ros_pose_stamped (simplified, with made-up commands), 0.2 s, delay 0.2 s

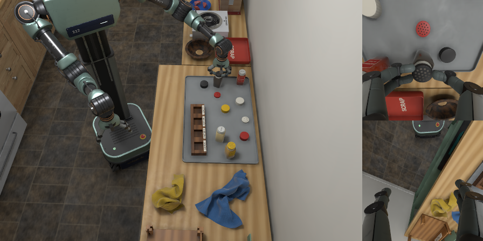R 611 -102 1140, 0 0 -100, 0 100 0, 126, tips 0 -75 146, 12 74 147, -12 74 147. L 381 595 965, -8 3 -100, -52 -85 2, 32, tips 0 26 129, 12 -21 130, -12 -25 130. Base. Camera 1377 -132 2309, -50 24 -83, 45 90 -1
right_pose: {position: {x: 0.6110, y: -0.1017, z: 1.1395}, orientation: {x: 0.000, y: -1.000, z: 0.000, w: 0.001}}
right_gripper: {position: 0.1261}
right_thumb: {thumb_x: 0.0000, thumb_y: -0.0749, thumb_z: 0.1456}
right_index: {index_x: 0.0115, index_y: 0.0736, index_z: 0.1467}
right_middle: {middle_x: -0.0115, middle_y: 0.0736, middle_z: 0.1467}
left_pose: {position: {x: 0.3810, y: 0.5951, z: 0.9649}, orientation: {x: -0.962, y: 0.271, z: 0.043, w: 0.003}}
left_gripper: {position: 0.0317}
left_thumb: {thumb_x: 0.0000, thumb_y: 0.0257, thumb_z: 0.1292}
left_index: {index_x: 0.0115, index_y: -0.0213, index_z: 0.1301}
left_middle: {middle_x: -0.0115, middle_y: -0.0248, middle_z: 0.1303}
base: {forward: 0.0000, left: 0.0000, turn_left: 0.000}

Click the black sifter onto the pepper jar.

right_pose: {position: {x: 0.6127, y: -0.0984, z: 1.1395}, orientation: {x: 0.000, y: -1.000, z: 0.001, w: 0.002}}
left_pose: {position: {x: 0.3810, y: 0.5951, z: 0.9706}, orientation: {x: -0.962, y: 0.270, z: 0.042, w: 0.000}}
left_gripper: {position: 0.0166}
left_thumb: {thumb_x: 0.0000, thumb_y: -0.0004, thumb_z: 0.1139}
left_index: {index_x: 0.0115, index_y: -0.0012, index_z: 0.1189}
left_middle: {middle_x: -0.0115, middle_y: -0.0008, middle_z: 0.1187}
